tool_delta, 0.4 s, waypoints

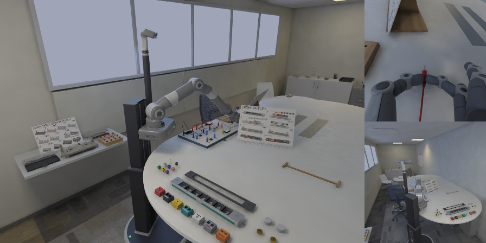R 550 759 1962, 66 65 39, 59 -13 -79, 4, tips 0 -16 159, 30 101 174, 0 11 161, -30 97 175. Base. Camera 798, -1 35 94, 100 2 0

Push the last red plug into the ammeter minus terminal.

R560494438505500496496t500509495i500492503m500486492r500495502 B500500500
